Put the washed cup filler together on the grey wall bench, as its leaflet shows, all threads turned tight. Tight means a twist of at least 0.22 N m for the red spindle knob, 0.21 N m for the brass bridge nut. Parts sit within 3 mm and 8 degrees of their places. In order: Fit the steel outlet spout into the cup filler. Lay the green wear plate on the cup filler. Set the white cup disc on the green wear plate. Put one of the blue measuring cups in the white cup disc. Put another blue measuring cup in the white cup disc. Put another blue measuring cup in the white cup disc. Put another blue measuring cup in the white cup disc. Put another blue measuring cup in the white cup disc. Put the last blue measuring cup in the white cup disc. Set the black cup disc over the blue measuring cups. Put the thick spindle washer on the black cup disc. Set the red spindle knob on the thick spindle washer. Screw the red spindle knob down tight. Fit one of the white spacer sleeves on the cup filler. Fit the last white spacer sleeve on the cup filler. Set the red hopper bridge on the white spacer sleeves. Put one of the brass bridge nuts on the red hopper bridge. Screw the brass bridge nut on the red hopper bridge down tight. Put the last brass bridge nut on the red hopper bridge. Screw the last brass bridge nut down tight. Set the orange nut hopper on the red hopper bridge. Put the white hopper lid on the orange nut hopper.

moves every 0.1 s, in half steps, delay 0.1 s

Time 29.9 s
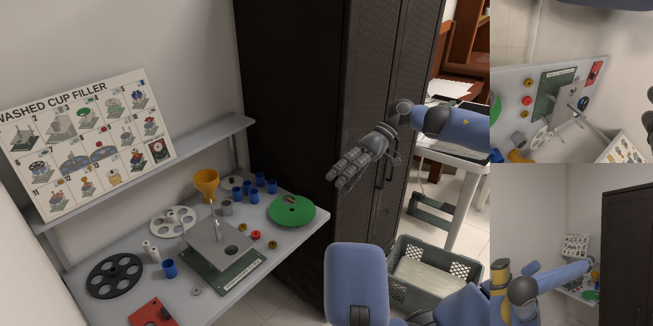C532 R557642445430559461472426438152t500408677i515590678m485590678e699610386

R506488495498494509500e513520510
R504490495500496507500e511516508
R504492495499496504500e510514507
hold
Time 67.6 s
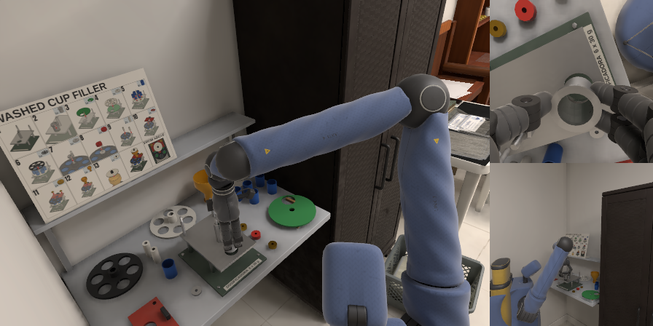C532 R473672431494599509527510404036t500471676i515528677m485530678e590577428

R500510497
R500508497501500498500
R500508497
R498508496
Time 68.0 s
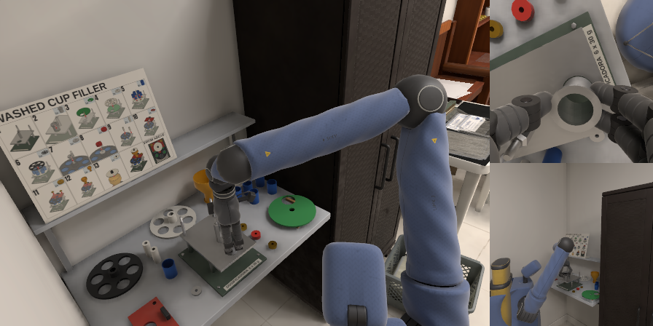C532 R474674431495599510527511404036t500471676i515528677m485530678e590577429

R498510499
R498510499
R498508499
R500508497e503502502
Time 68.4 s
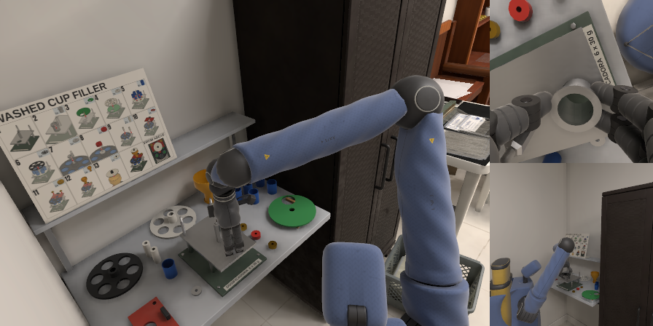C532 R473677431495599510527511404036t500471676i515528677m485530678e589578431

R500508497
R500508497
R498508496
R498510496
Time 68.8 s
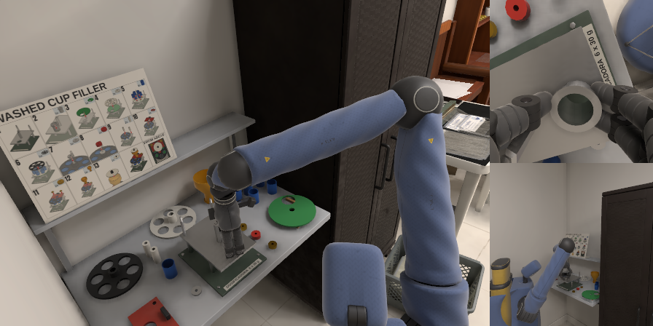C532 R474679431495599510527511404036t500471676i515528677m485530678e589579431

R498508499
R498498499
hold
hold
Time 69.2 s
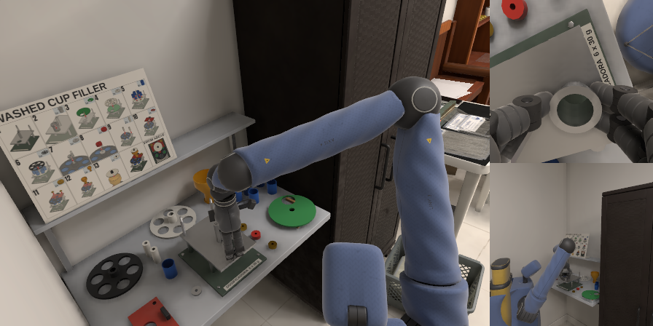C532 R473680431495599509527510404034t500472676i515527677m485529677e589579432

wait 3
Rt500513496i500489497m500487497
R500498500502500501500t500506499i500496499m500495499
Rt500499500i500501500m500501500
Rt500498500i500502500m500502500
Rt500497499i500503500m500503500
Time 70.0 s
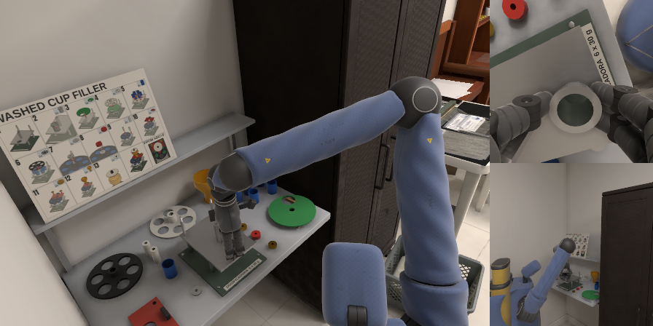C532 R474680431495599510527511404037t500470676i515528677m485530677e589579432

Rt500497499i500504500m500504500
Rt500491500i500510501m500510501
Rt500490501i500512501m500511501
Ri500512501m500511501
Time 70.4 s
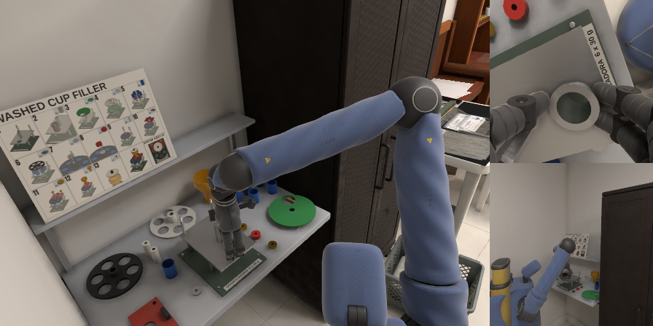C532 R474680431495599510527511404049t500463676i515534677m485536677e589579432

Rt500497501i500510501m500509501
R498500499i500508501
R498482499t500501500
R500458497
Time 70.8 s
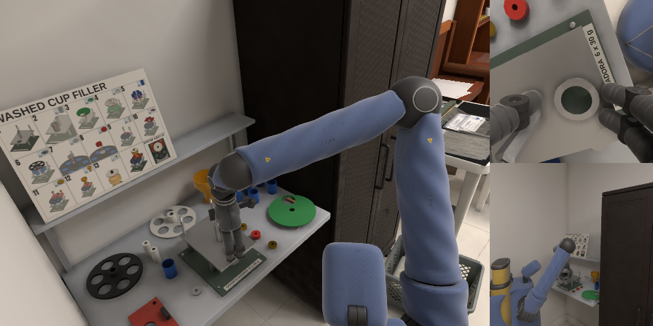C532 R474679431495599510527511404063t500458677i515543678m485544678e589578431

R498440496i500497500m500497500
R498436496i500495500m500495500
R498436499i500495500m500495500e505478459
R498436499e503478455
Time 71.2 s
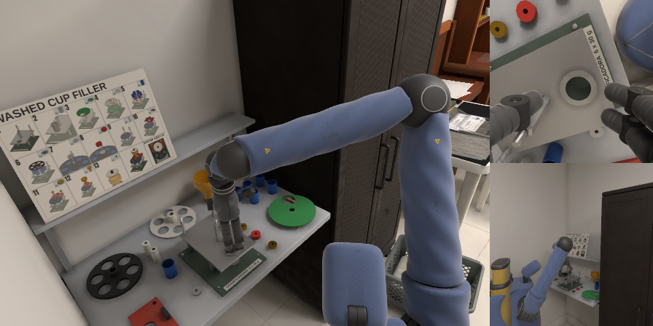C532 R474667431495599510527511404061t500459677i515542678m485542679e591574423

R497442498e501482461
R497454498
R498472499
hold
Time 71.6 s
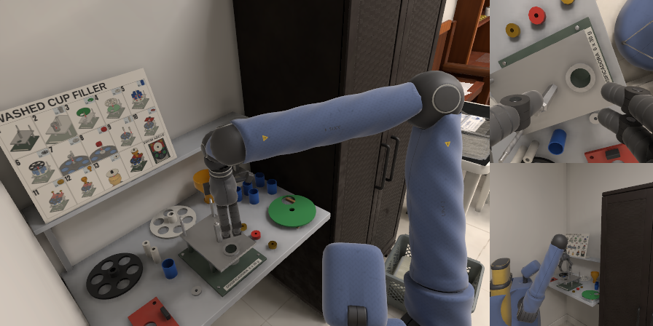C532 R474655431494599510527511404060t500459677i515540678m485541679e592571416

R500498497
hold
hold
R497498498
R500498500500496500500t500493500i500506500m500506500
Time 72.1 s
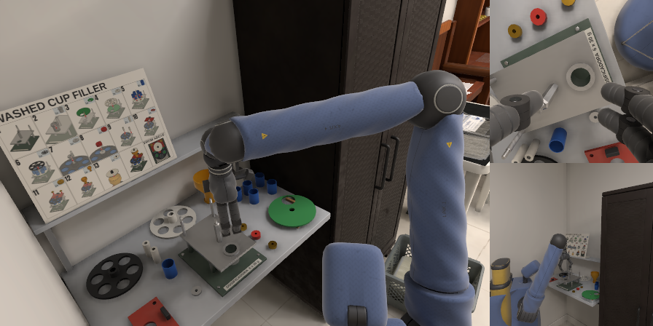C532 R474655431495599510527511404060t500459677i515540678m485541679e591571416

R505496506500486497500t500485500i500515500m500514500
R517500518498476496500t500478500i500522500m500522500
R531510533498472496500t500476500i500526500m500526500
R545522551500472497500t500474499i500523499m500524499
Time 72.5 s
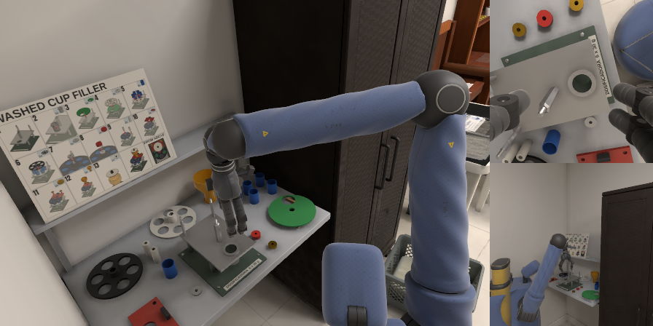C532 R478656436496600508542509410102t500437677i515562679m485561679e595571417

R555530563500472497500t500472500i500524500m500527499e547508517
R565538570499470494500t500476498i500528496m500528496
R568540573499470494500t500475491i500529490m500528490
R568542576498470496500t500483491
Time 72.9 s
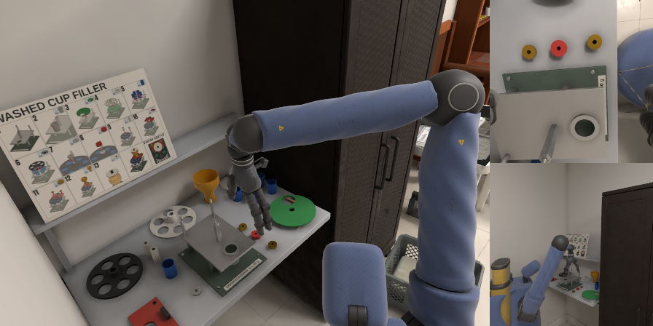C532 R492664451497600506561507421152t500405675i515595675m485596675e605574421

R567542577500472497500
R567542577500472497500e543524532
R568542576500472497500t500497498e544534545
R568544576500470497500t500499500e539532541
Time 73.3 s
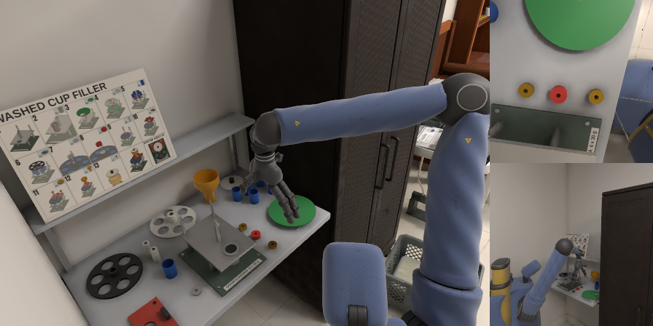C532 R507674469497600503577504437152t500393667i515605669m485605669e616580429

R568544573499470494500
R560540567501472496500t500501500
R550538557500474497500
R543538549500474497500e524530535
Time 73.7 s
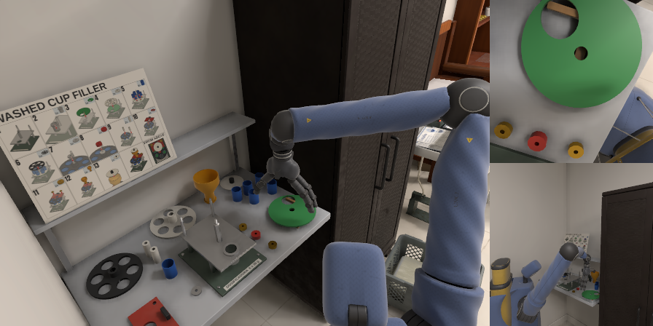C532 R521684484499600501590502456152t500394668i515605669m485605669e623584435

R533538537500474497500e521536543
R521538523500478497500e512528534
R508532509500486497500
R500524500501492498500
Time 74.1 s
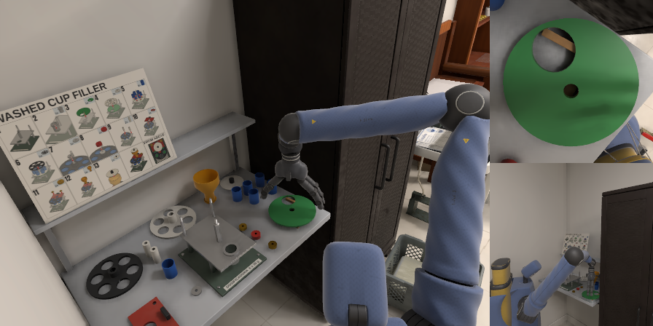C532 R526693490500600500596500471152t500394667i515605669m485605669e626590442

hold
R500500497
R500498497500500500500
hold
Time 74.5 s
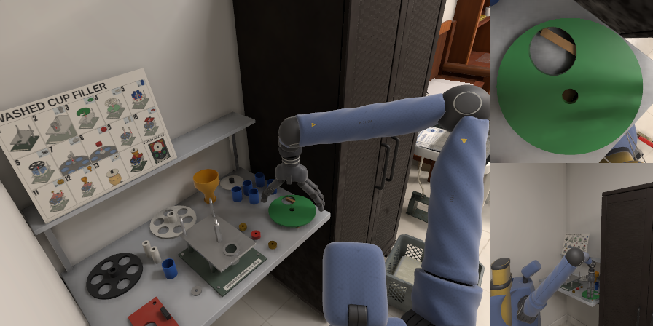C532 R526695490500600500596500472152t500394667i515605669m485605669e626591442

R498502499
R497516498
R497528498
R497530498
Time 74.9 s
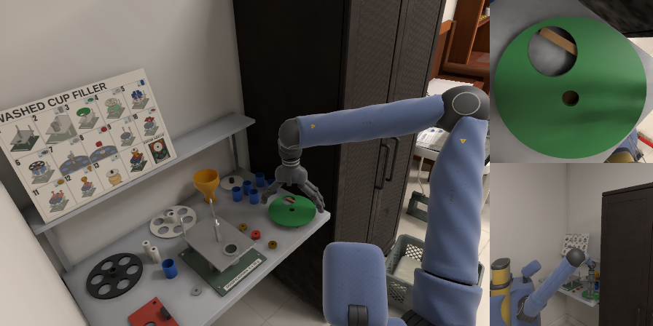C532 R526698490500600500596500472152t500394667i515605669m485605669e626592444

R497522498
R497512498
R500504497
hold
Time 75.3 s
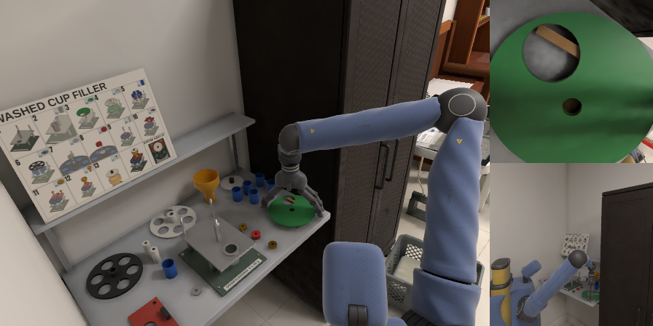C532 R526702490500600500596500472152t500394667i515605669m485605669e626594446

R498498499
hold
hold
Rt500503503i500495504m500494504
R500498497
